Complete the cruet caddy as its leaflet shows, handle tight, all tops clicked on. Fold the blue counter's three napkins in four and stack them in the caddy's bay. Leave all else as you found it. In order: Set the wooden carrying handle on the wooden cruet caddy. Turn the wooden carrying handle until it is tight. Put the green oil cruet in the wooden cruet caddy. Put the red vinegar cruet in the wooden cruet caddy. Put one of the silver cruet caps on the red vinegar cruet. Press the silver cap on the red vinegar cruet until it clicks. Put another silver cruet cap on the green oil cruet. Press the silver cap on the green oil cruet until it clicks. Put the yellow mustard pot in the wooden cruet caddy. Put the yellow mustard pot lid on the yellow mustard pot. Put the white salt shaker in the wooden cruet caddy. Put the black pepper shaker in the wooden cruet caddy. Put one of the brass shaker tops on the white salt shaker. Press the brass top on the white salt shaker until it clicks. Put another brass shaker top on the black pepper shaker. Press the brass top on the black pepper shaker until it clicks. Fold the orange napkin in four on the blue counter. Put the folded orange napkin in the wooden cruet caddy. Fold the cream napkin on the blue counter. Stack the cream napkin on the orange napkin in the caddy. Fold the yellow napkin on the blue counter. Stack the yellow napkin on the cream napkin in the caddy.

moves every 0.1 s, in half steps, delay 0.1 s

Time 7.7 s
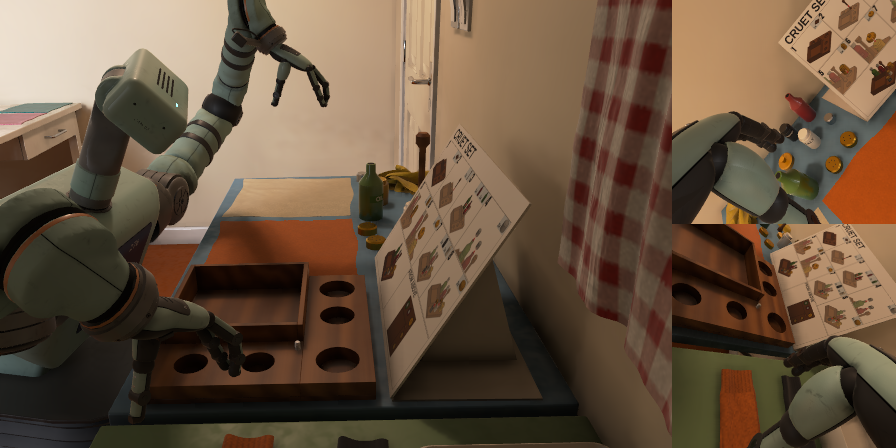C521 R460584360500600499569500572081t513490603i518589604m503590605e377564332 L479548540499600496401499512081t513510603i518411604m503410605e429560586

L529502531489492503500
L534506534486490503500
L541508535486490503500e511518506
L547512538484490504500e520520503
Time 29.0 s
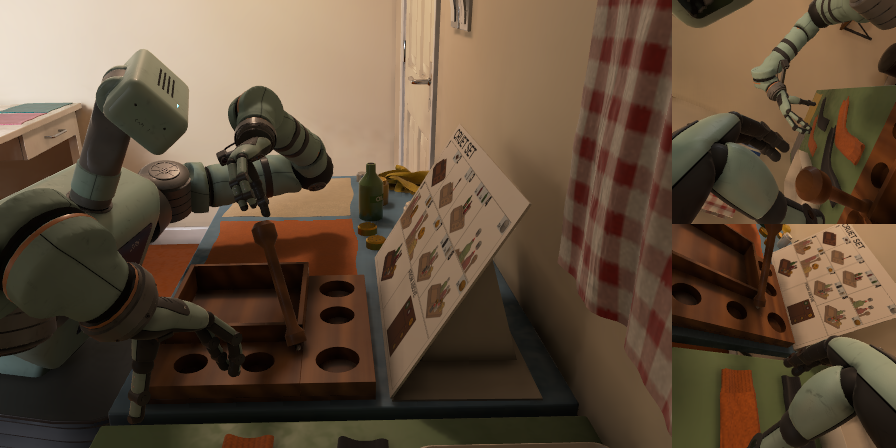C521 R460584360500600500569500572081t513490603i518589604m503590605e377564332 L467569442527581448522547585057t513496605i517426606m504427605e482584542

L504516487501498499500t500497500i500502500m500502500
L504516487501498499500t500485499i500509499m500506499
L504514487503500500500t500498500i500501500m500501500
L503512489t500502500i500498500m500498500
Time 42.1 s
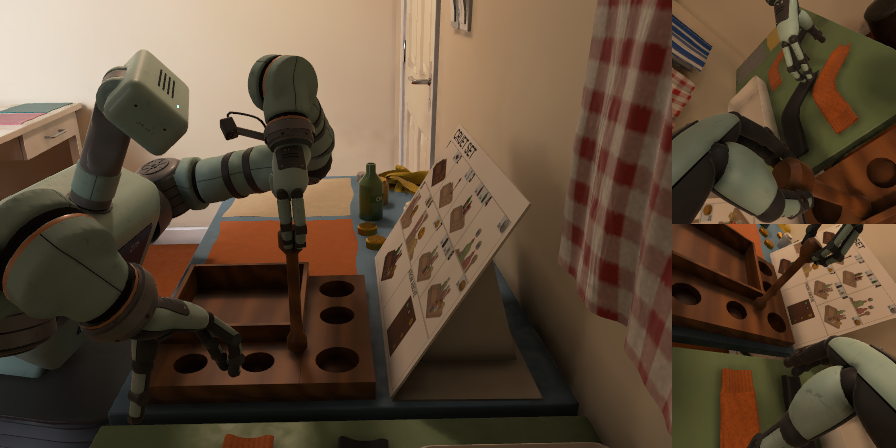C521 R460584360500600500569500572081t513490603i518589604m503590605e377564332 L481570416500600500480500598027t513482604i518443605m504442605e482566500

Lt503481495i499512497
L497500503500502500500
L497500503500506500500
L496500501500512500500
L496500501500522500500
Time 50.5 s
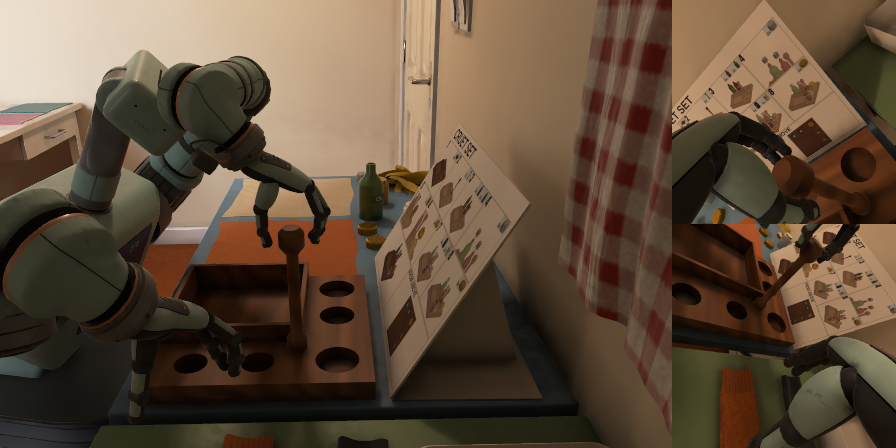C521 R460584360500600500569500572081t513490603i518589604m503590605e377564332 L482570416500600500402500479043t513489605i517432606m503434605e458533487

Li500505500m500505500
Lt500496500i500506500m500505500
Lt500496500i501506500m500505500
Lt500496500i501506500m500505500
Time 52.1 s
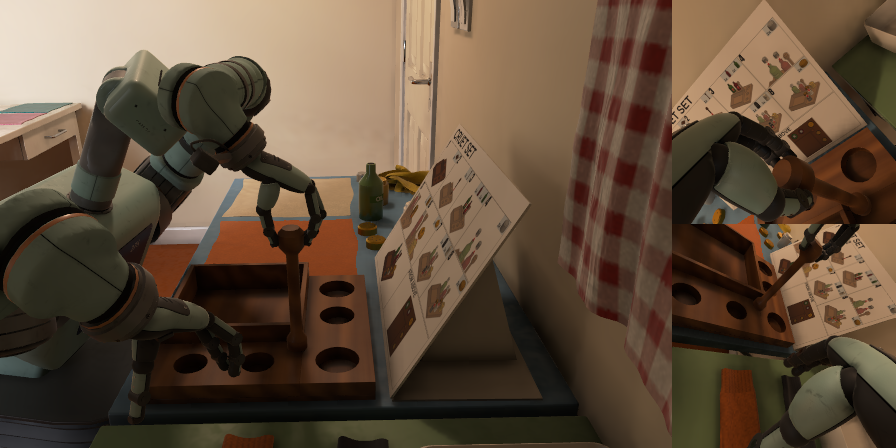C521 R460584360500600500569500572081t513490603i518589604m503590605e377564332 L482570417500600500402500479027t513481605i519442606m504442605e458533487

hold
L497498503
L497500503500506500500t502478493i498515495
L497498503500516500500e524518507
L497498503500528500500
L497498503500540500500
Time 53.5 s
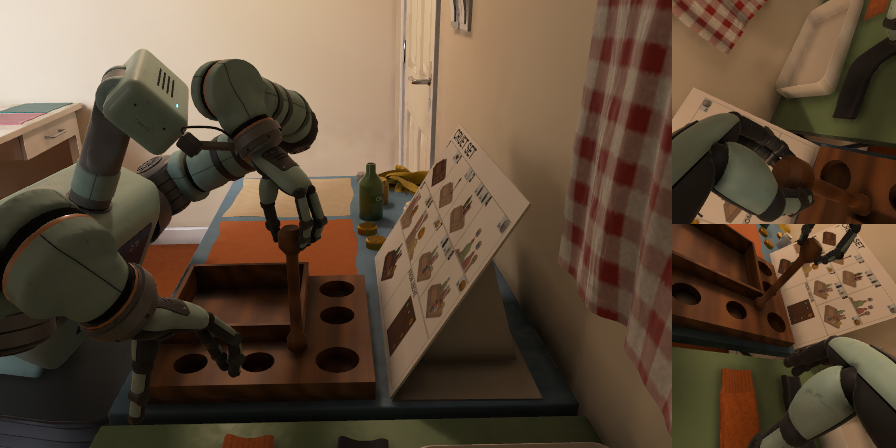C521 R460584360500600500569500572081t513490603i518589604m503590605e377564332 L482570417500600500422500562027t514481604i518441605m504442605e478554499

L497498503500550500500e523560500
L499498501500550500500
L497498503501550501500
L497498503501548501500
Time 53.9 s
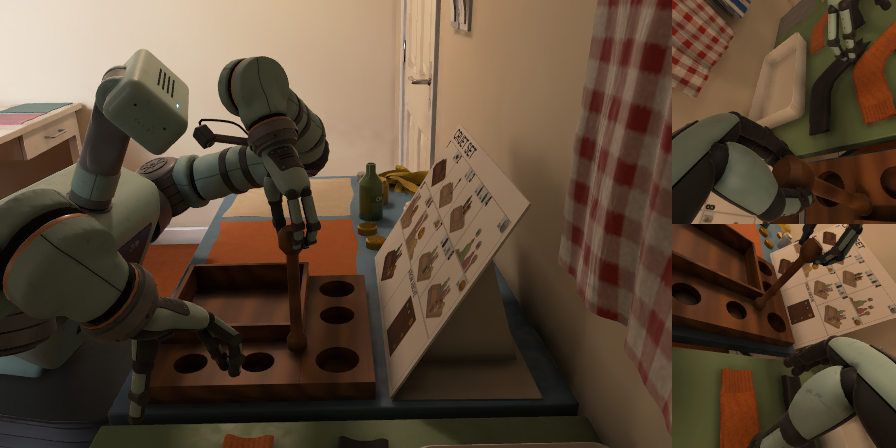C521 R460584360500600500569500572081t513490603i518589604m503590605e377564332 L482570417500600500451500587027t514481604i518441605m504442605e481564499

L499498501500548500500
L497498503500550500500
L497498503500550500500
L499498501500550500500
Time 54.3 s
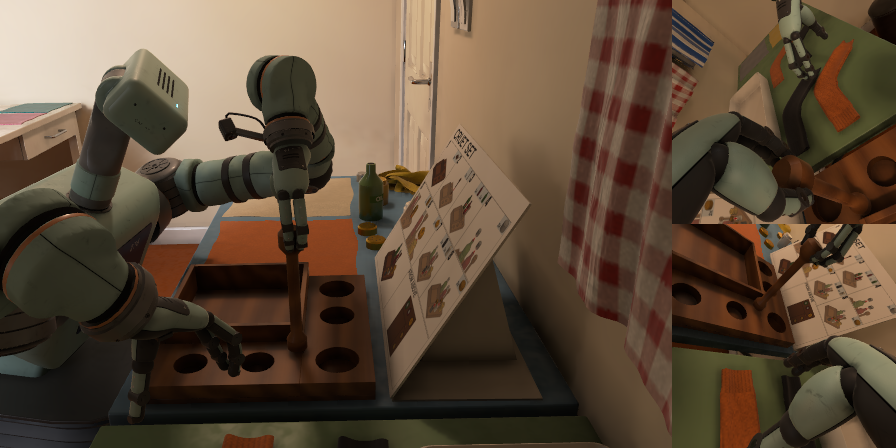C521 R460584360500600500569500572081t513490603i518589604m503590605e377564332 L482570417500600500487500599027t514481604i518441605m504442605e482571497

L497498503500550500500e497524475
L497498503500550500500
L499498501500550500500
L497498503500548500500
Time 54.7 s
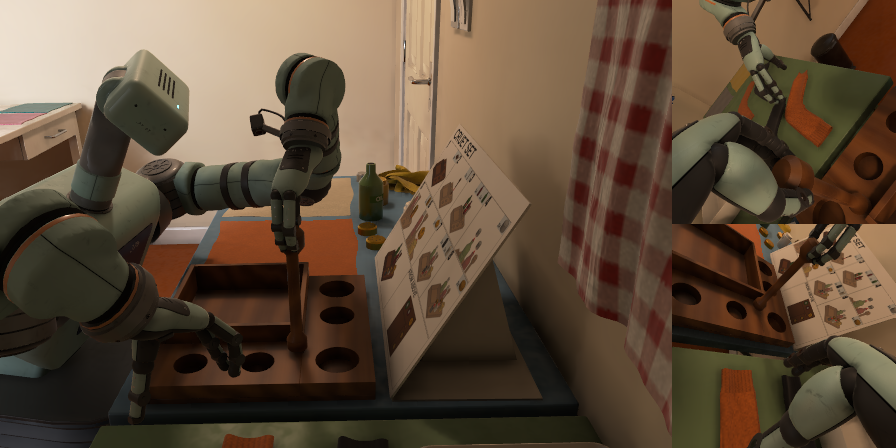C521 R460584360500600500569500572081t513490603i518589604m503590605e377564332 L482570417500600500525500597027t514481604i518442605m504442605e481574492

L497498503500548500500
L499498501500550500500
L499498501500544500500
L497498503500534500500t500479494
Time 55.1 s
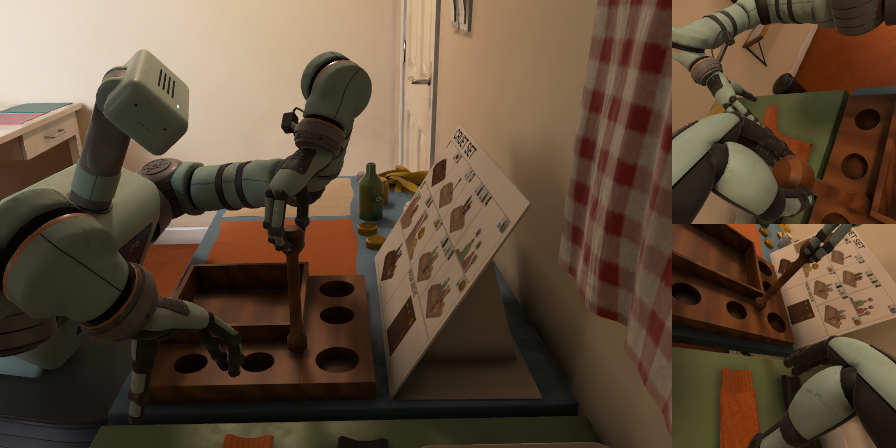C521 R460584360500600500569500572081t513490603i518589604m503590605e377564332 L482570417499600500558501581027t514481604i518442605m504442605e479572487

L497496503501520499500
L499498501500508497500
hold
hold
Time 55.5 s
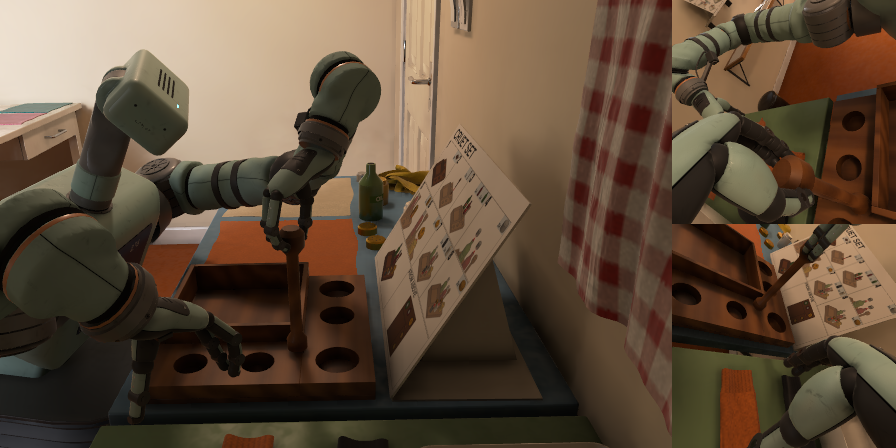C521 R460584360500600500569500572081t513490603i518589604m503590605e377564332 L482570417500600500566500575027t514481604i518442605m504442605e478570485

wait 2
Lt500484496i500512497m500505498
Lt500494499i500504499m500502499
Lt500501500i500499500m500499500
Lt500501500
Lt500502500i499498500m500498500
Lt500502500i500498500m500497500
Lt500505500i500494500m500493500
Lt499509500i500490500m500489500
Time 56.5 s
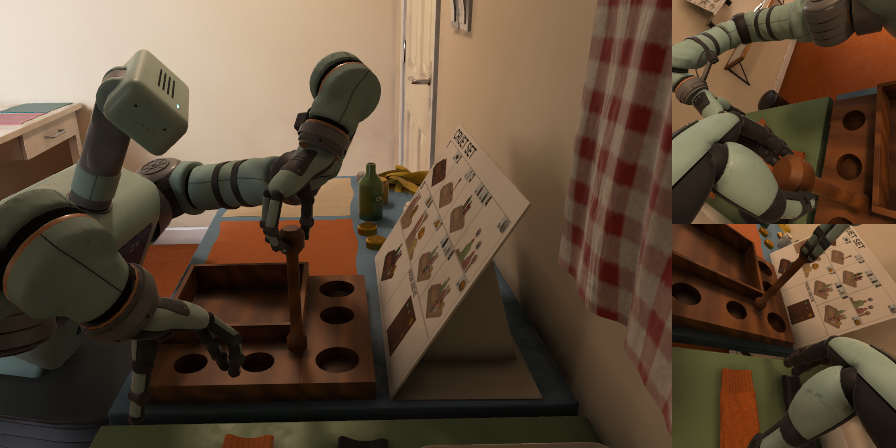C521 R460584360500600500569500572081t513490603i518589604m503590605e377564332 L482570416500600500566500575035t514485605i518438606m503438605e478570485

Lt499507500m500491500
hold
hold
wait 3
L497494506500490500500
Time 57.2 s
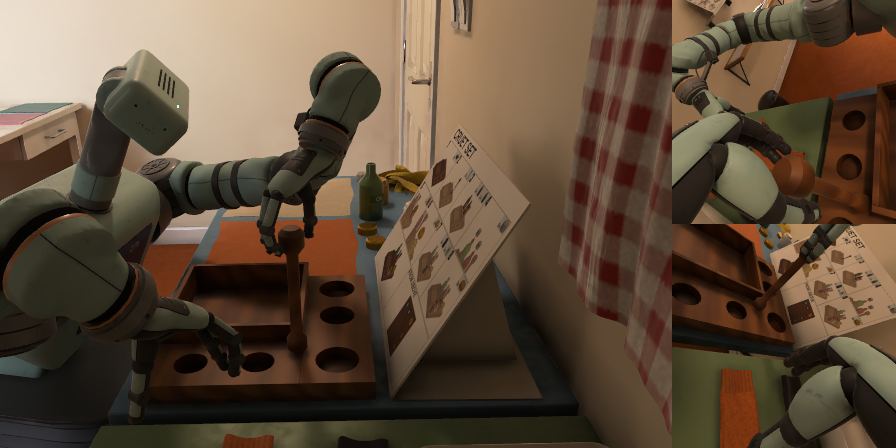C521 R460584360500600500569500572081t513490603i518589604m503590605e377564332 L482570416500600500566500575050t513492605i518429605m503429605e478570485

L497494506500480500500
L497496503500472500500
L497496503500462500500e509518514
L499496504500446500500
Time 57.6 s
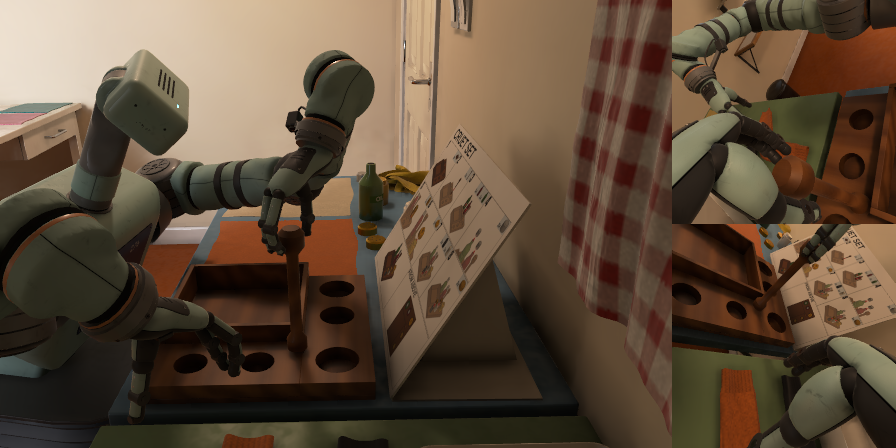C521 R460584360500600500569500572081t513490603i518589604m503590605e377564332 L482570417500600500551499586050t513492605i518429605m503429605e480572489

L497498503499430501500
L497498503499424501500
L499496504500424500500
L499496501500424500500e502476521
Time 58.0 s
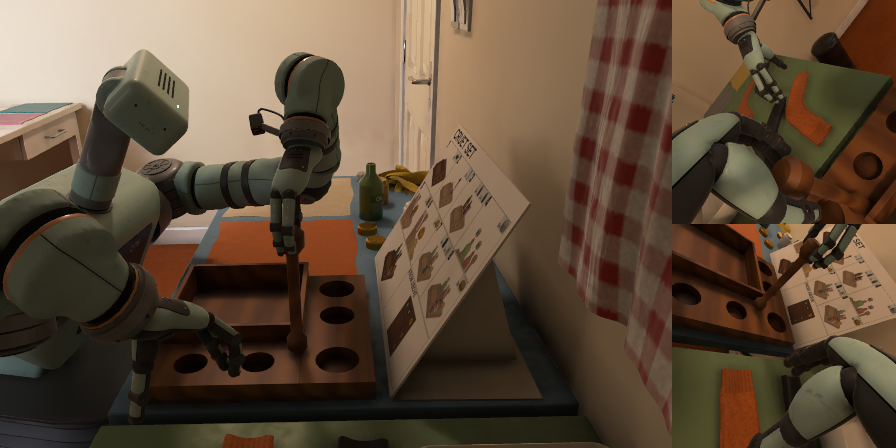C521 R460584360500600500569500572081t513490603i518589604m503590605e377564332 L482570417500600500501500600050t513492605i518429605m503429605e482571497

L497496500500426500500
L497496503500424500500
L497496503499424499500
L497496503499424499500e479442493
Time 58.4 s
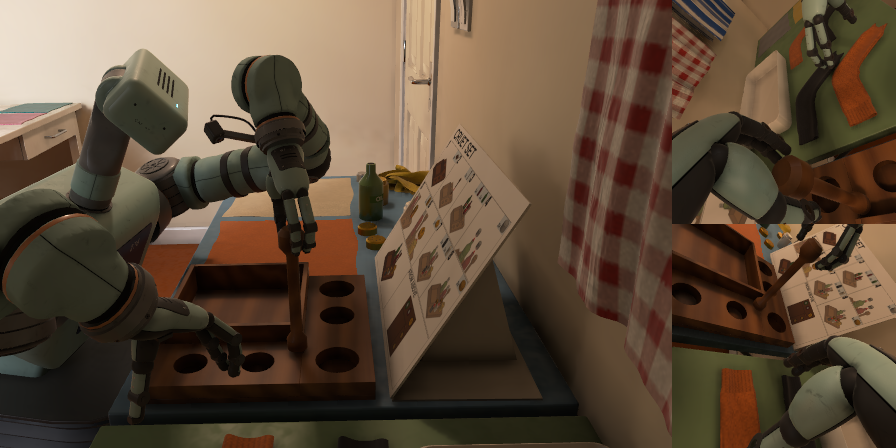C521 R460584360500600500569500572081t513490603i518589604m503590605e377564332 L482570417500600501445500584050t513492605i518429605m503429605e480560500

L499496504499424501500
L497496503499424501500
L499496501500422500500
L499496501500424500500
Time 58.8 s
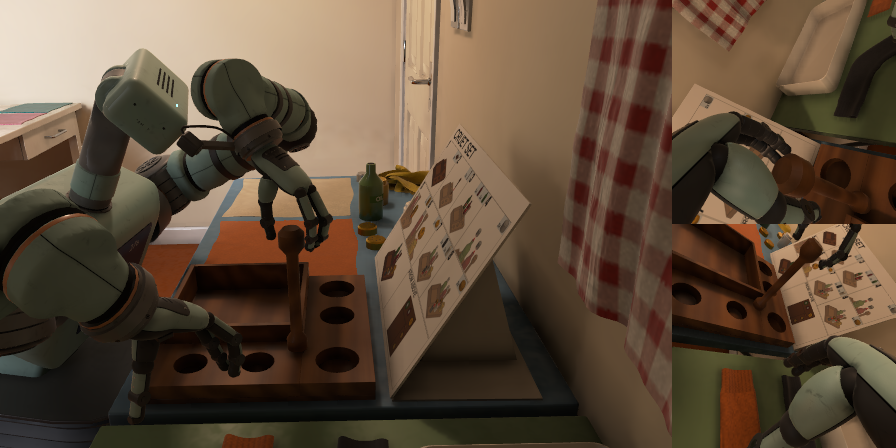C521 R460584360500600500569500572081t513490603i518589604m503590605e377564332 L482570417500600500408499539050t513492605i518429605m503429605e471544496

L497496503499426499500
L497496503499440499500
L499494501499458499500
L497496503500478500500
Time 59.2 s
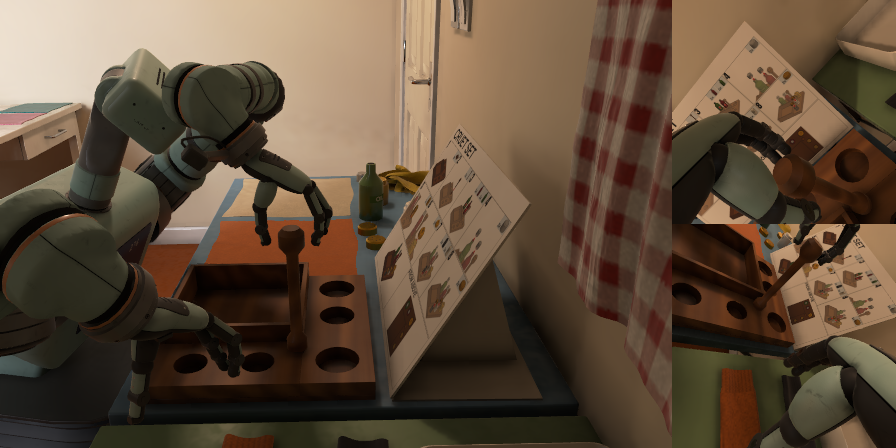C521 R460584360500600500569500572081t513490603i518589604m503590605e377564332 L482570417500600500400500490050t513492605i518429605m503429605e460533489

L497498503
hold
hold
Lt499496500i500502500m500503500
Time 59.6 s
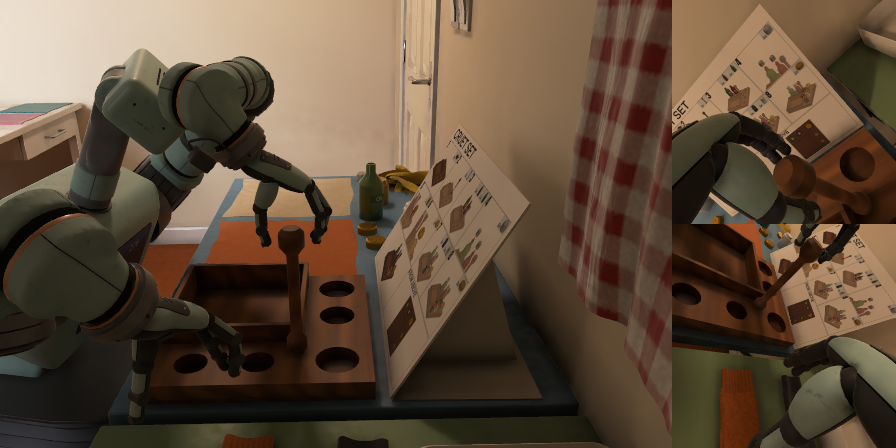C521 R460584360500600500569500572081t513490603i518589604m503590605e377564332 L482570417500600500401500484050t513492605i518429605m503429605e459533488

Lt499494500i500505500m500505500
hold
Lt500495500i500505500m500505500
Lt500496500i500505500m500505500
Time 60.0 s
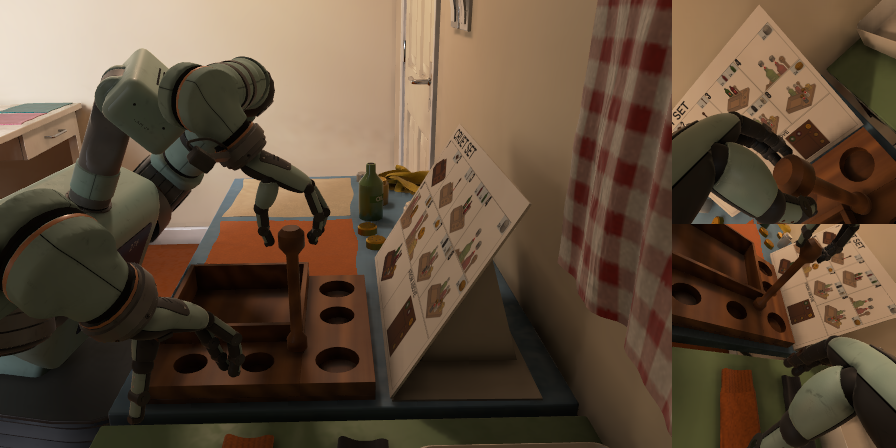C521 R460584360500600500569500572081t513490603i518589604m503590605e377564332 L482570417500600500401500484040t512487605i518434605m503434605e459533488

Lt500496500i500505500m500505500
Lt500496500i500505500m500505500
Lt500496500i500506500m500505500
Lt500496500i500506500m500505500
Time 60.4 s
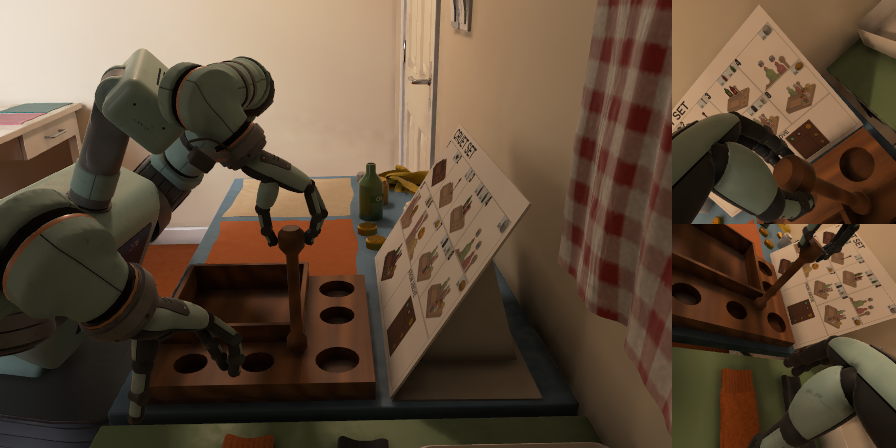C521 R460584360500600500569500572081t513490603i518589604m503590605e377564332 L482570417500600500401500484031t513483605i518439606m504440605e459533488

Lt500501500i500501500m500505500
Lt500495499i500504499m500501500
Lt501486496i500509497m500503498
Lt502479494i499513496m500505497
Lt501484496i499511497m500504498
Lt501484496i499512497m500505498
hold
Lt502483496
Li500513497
hold
Lt501482496m501506499
L497498503500508500500t501481495
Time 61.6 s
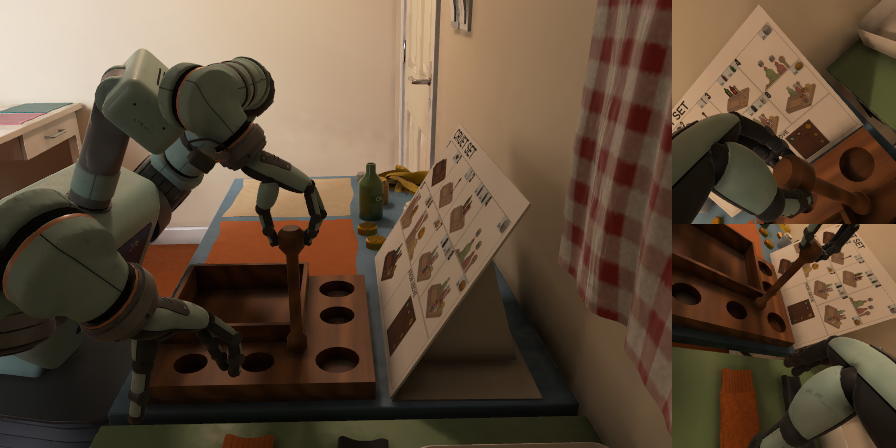C521 R460584360500600500569500572081t513490603i518589604m503590605e377564332 L482570417500600500401500484027t513481604i519441605m503442605e459533488

L497502503500516500500i499514496e523520505
L499502501500520500500m500506498
L499500501500526500500t502479493i498516495m500507497
L497500503500536500500
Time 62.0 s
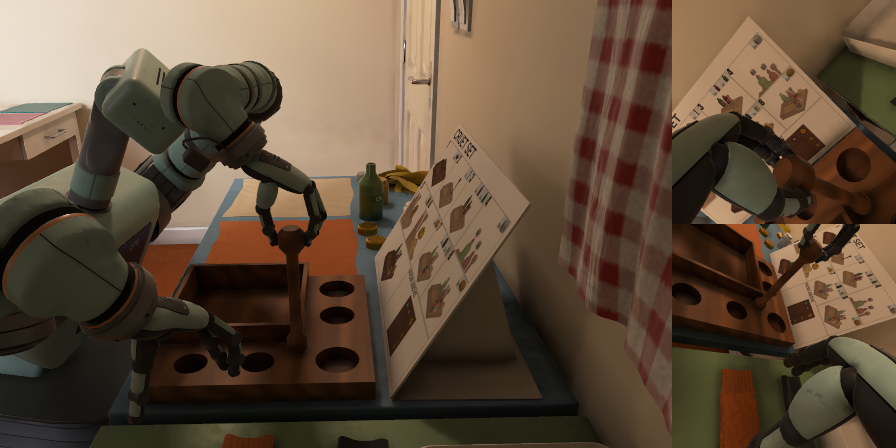C521 R460584360500600500569500572081t513490603i518589604m503590605e377564332 L482570417500600500400500500027t513481604i518441605m503442605e464536491

L497500503500546500500
L497500503500552500500t501479494
L497500503500552500500e547562521
L497500503500552500500
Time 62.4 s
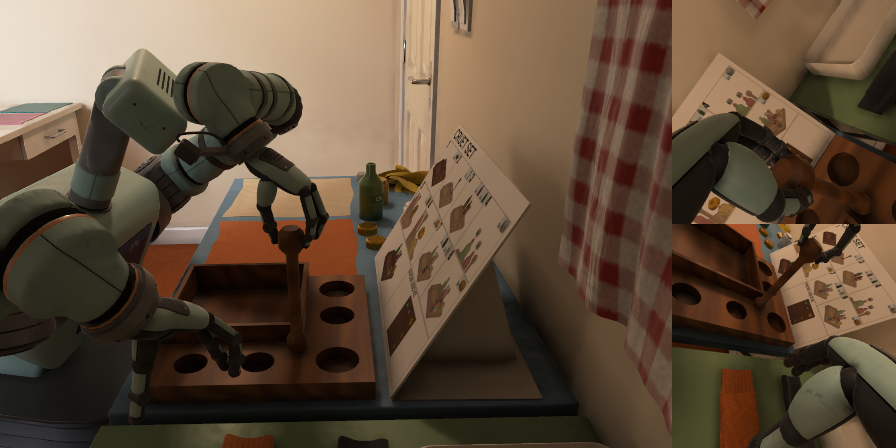C521 R460584360500600500569500572081t513490603i518589604m503590605e377564332 L482570417500600500407500536027t513480604i517441605m503442605e472545497

L497500503500552500500
L497500503499552501500
L497500503499552501500
L497500503500552500500
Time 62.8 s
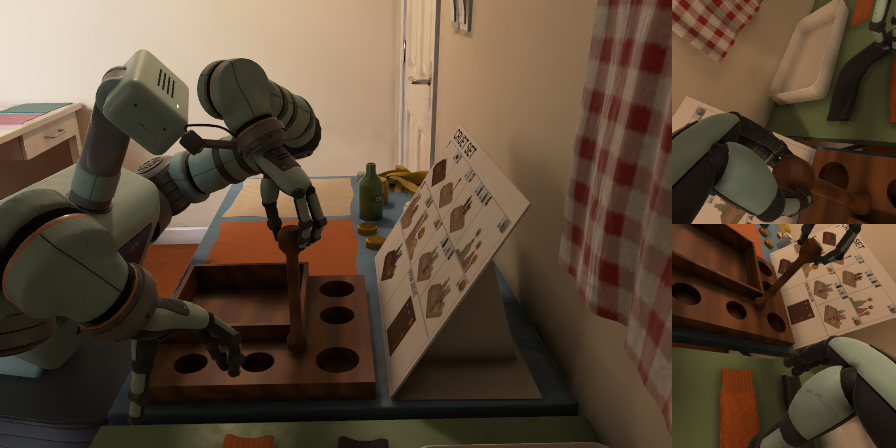C521 R460584360500600500569500572081t513490603i518589604m503590605e377564332 L482570417500600500427500569027t513481604i517441605m503442605e479557500

L497500503500554500500
L497500503500554500500
L497500503500552500500
L497500503500552500500e508550486
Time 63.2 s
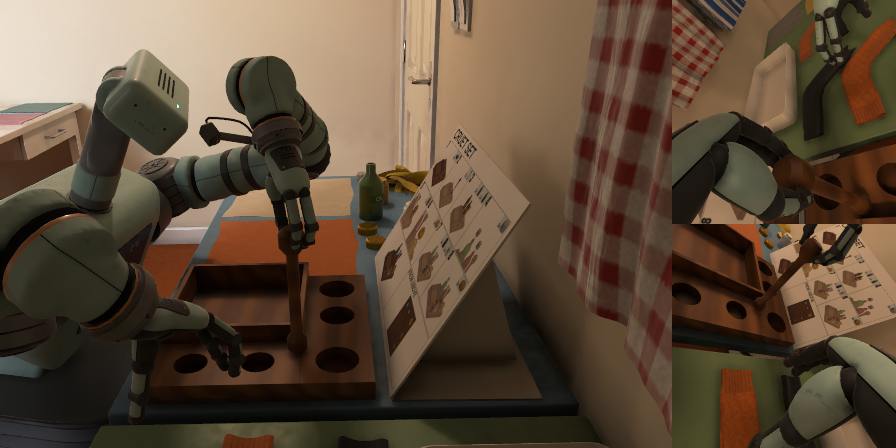C521 R460584360500600500569500572081t513490603i518589604m503590605e377564332 L482570417500600500460500592027t513481604i517441605m503442605e482566500

L497500503500552500500
L497500503500552500500
L497500503500552500500
L497500503500552500500
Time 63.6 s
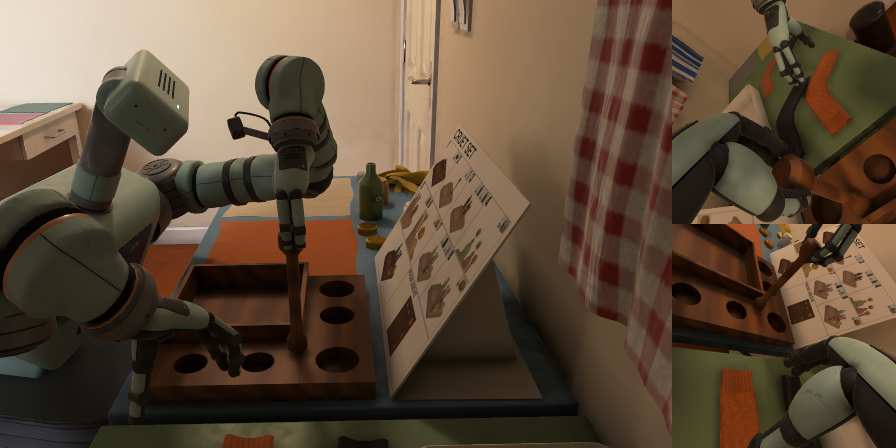C521 R460584360500600500569500572081t513490603i518589604m503590605e377564332 L482570417500600500498500600027t513480604i517441605m503442605e482572496

L497500503500552500500t500479494m501507498
L497500503500552500500
L497500503500552500500
L497500503500552500500
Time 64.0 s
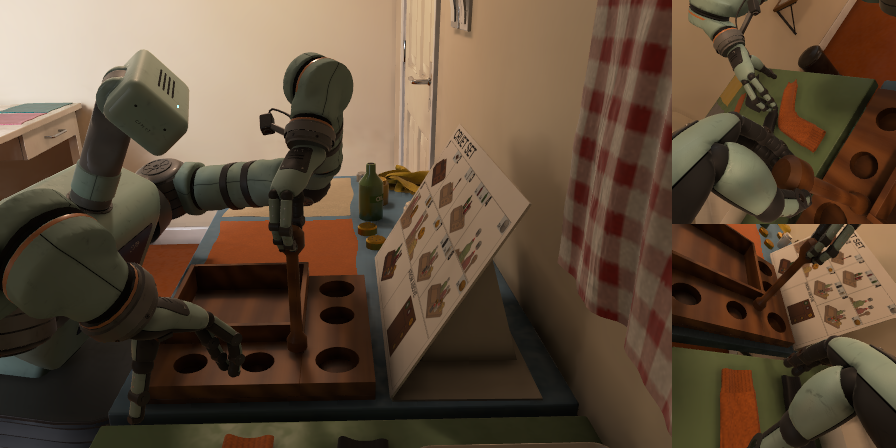C521 R460584360500600500569500572081t513490603i518589604m503590605e377564332 L482570417500600499537500593027t511481604i517441605m503442605e481573491

L499500501500550500500
L499498501500542500500
L497500503501530499500
L497500503501516499500
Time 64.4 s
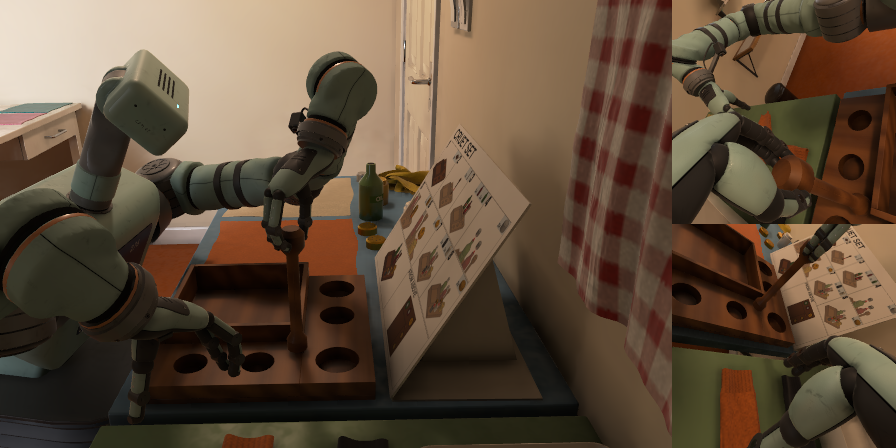C521 R460584360500600500569500572081t513490603i518589604m503590605e377564332 L482570417500600500563500577027t511481604i517441605m504442605e478571486

L497498503500506500500
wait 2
Lt501489498i500508498m500504499
Lt500501500i500501500m500501500
Li500499500m500499500
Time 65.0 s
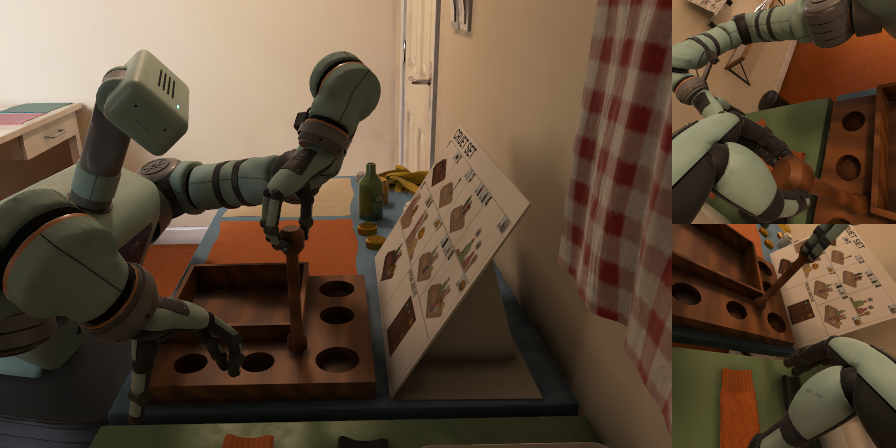C521 R460584360500600500569500572081t513490603i518589604m503590605e377564332 L482570417500600500565500576030t511483604i517440605m503441605e478570486

Lt500501500i500498500m500498500
Lt500501500i500498500m500497500
Lt500502500i500497500m500497500
Lt501509500i500492500m500491500
Lt501508500
Lt501506500
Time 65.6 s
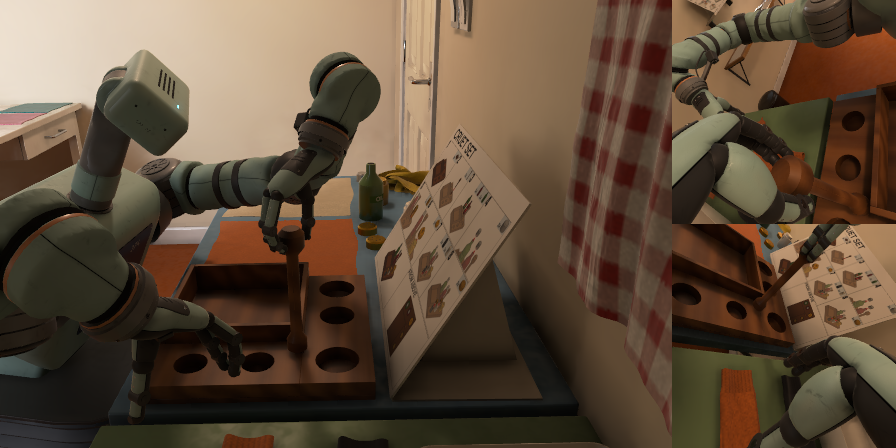C521 R460584360500600500569500572081t513490603i518589604m503590605e377564332 L482570417500600500565500576044t512489604i517433605m503433605e478570486

Lt501502500
Li500499500
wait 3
Le496510487
hold
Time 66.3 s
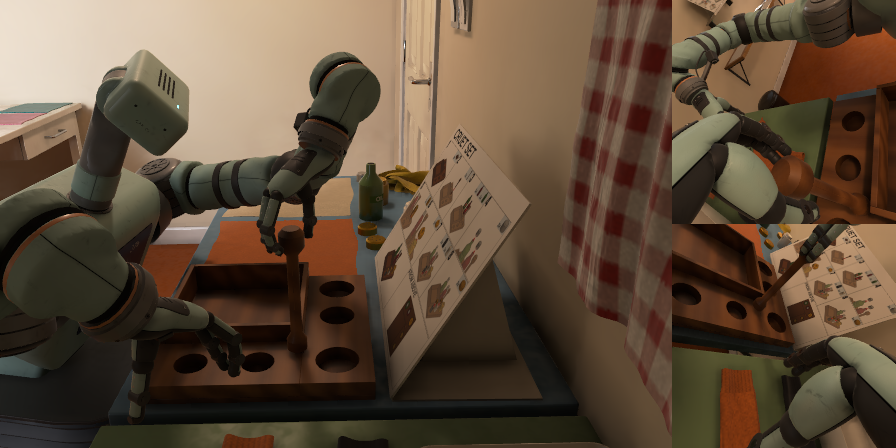C521 R460584360500600500569500572081t513490603i518589604m503590605e377564332 L482570417500600500565500576048t512491604i518431605m503431605e478571485

Le494516483
L497496503500492500500
L499494501500484500500
L499492504500474500500
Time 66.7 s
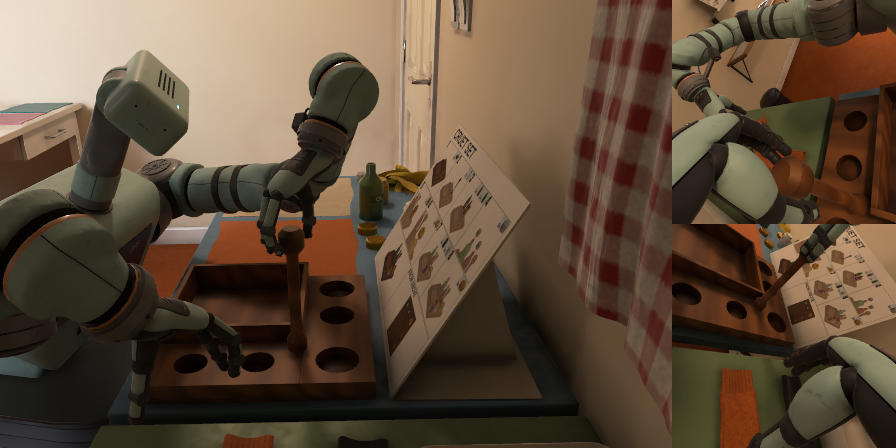C521 R460584360500600500569500572081t513490603i518589604m503590605e377564332 L482570417500600500561500579048t512491604i518431605m503431605e478573484

L499496504500466500500
L497498503500452500500
L497496503500436500500
L497496503499428499500
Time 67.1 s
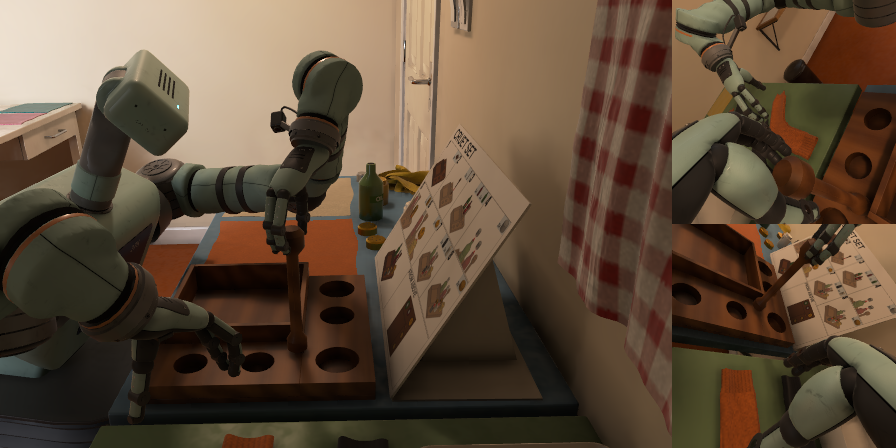C521 R460584360500600500569500572081t513490603i518589604m503590605e377564332 L482570417500600501527500596048t512491604i518431605m503431605e481576490

L497496503499426499500e509498528
L497498503500426500500
L499496501500426500500
L499496501499426501500
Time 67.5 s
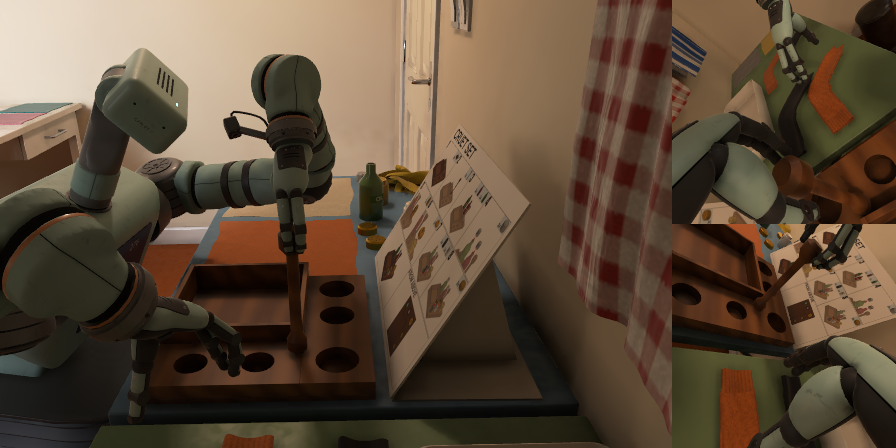C521 R460584360500600500569500572081t513490603i518589604m503590605e377564332 L482570417500600501471500596048t512491604i518431605m503431605e482571496

L497496503499426501500e493454510
L499496504500426500500
L499496501500424500500
L497496503500424500500
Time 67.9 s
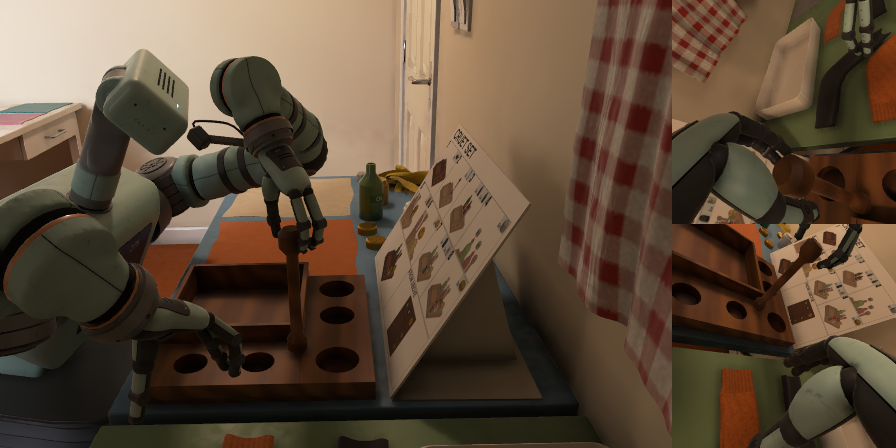C521 R460584360500600500569500572081t513490603i518589604m503590605e377564332 L482570417500600500423500564048t512491604i518431605m503431605e478557498

L497496503499426499500
L497496503499426499500e456436471
L497496503500426500500
L499496501500426500500
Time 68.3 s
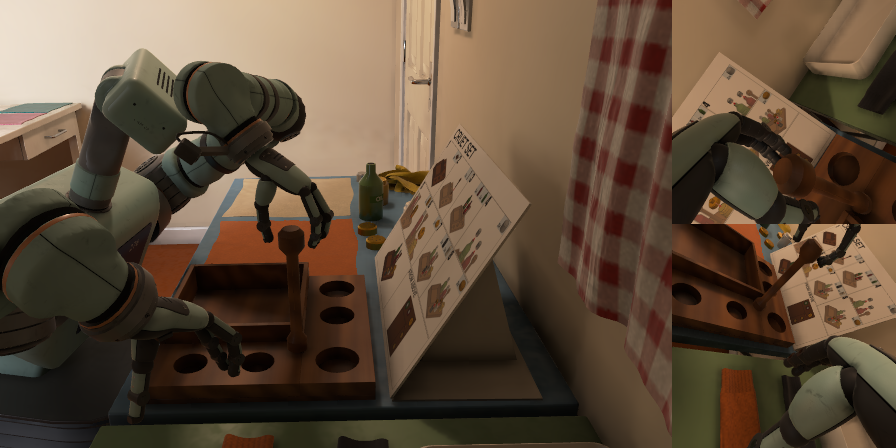C521 R460584360500600500569500572081t513490603i518589604m503590605e377564332 L482570417500600501401500512048t512491604i518431605m503431605e468541493

L499496501499426499500
L497496503499436499500
L497494503499452499500
L497496503499472499500
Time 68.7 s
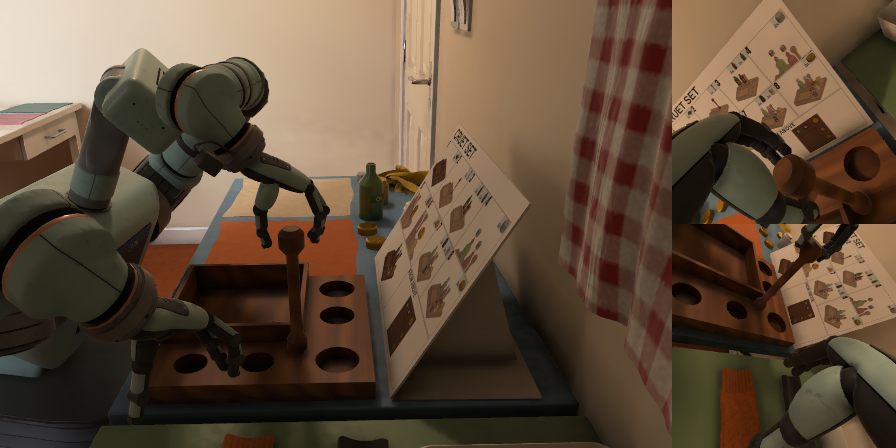C521 R460584360500600500569500572081t513490603i518589604m503590605e377564332 L482570417500600500407500464048t512491604i518431605m503431605e455532483

hold
hold
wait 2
L499496501t500496500i500504500m500504500
Lt500495500i500505500m500505500
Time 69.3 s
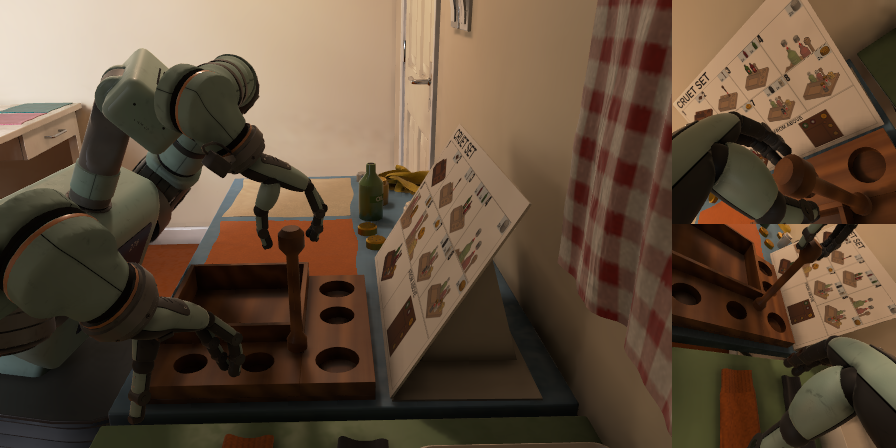C521 R460584360500600500569500572081t513490603i518589604m503590605e377564332 L482570417500600500408500460048t512491604i518431605m503431605e454531482

Lt500495500i500505500
Lt500495500i500505500m500505500
Lt500496500i500505500m500505500
Lt500496500i500505500m500505500
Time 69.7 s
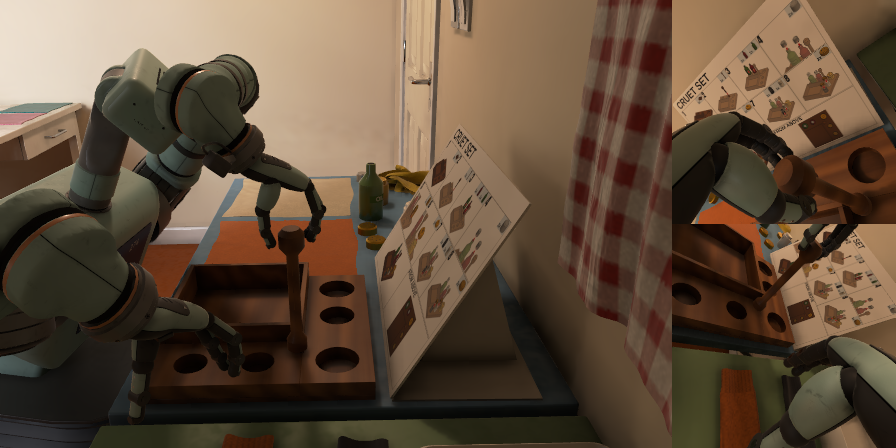C521 R460584360500600500569500572081t513490603i518589604m503590605e377564332 L482570417500600500408500461036t513486605i517437605m503437605e454531482

Lt500496500i500505500m500505500
Lt500496500i501500500m500505500
Lt500501500m500505500
Lt500494499i500505499m500501499
L497498503t501487497i499510498m500503498
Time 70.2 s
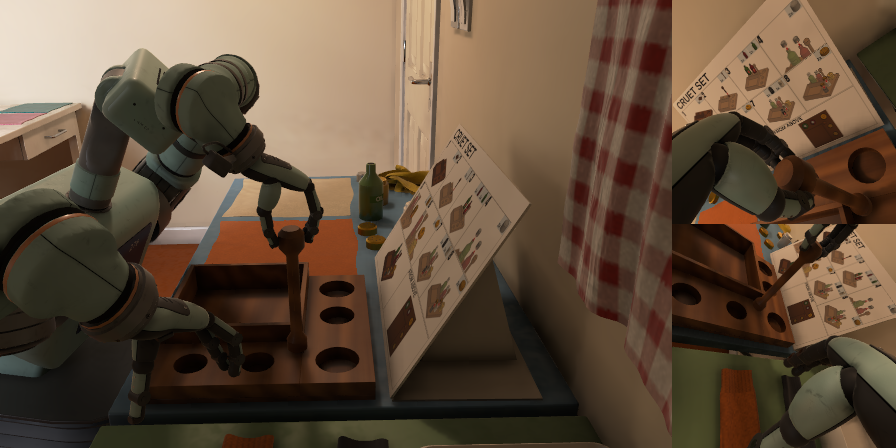C521 R460584360500600500569500572081t513490603i518589604m503590605e377564332 L482570417500600500408500461028t513482604i518441605m503442605e454531482

hold
Lt501486497i499510498m500504499
Lt501485497m501505499
Li500511498
Lt501485496i500511497
Lt501484496
L497498503500502500500i499512497
L497500503500508500500t501483496e517516503
L497500503500518500500t501483495m500506498
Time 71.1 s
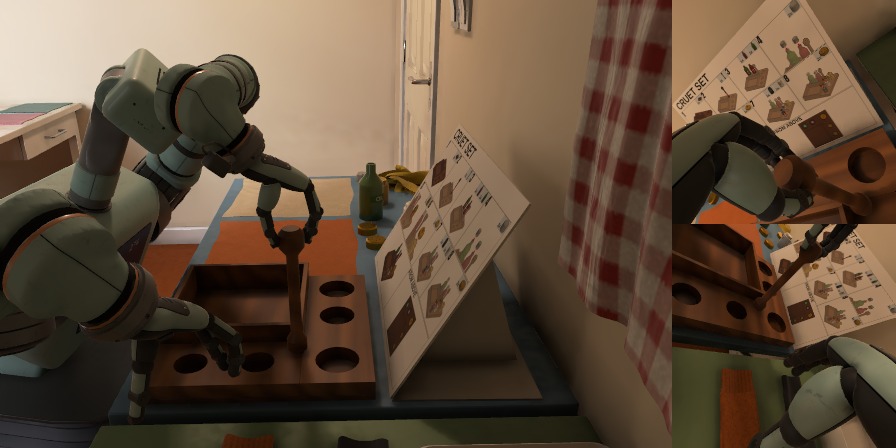C521 R460584360500600500569500572081t513490603i518589604m503590605e377564332 L482570417500600500407500463027t513481604i518441605m504442605e455532483

L499500501500526500500t501481495i499513497
L499500504500534500500t501480494i499514496m500507498
L497500503500550500500
L499500501499562501500
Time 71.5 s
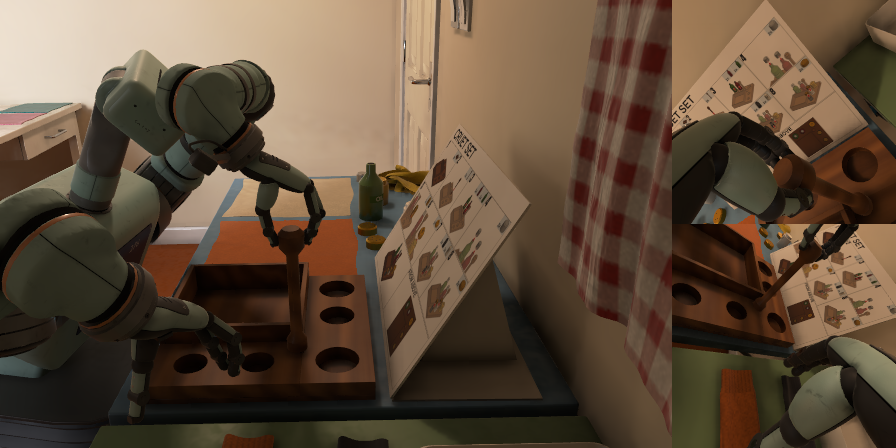C521 R460584360500600500569500572081t513490603i518589604m503590605e377564332 L482570417501600500401501490027t513480604i518441605m503442605e462536489

L499500504500566503500e563560533
L497500503500566500500
L497500503500566500500
L497500503500566500500e548578516
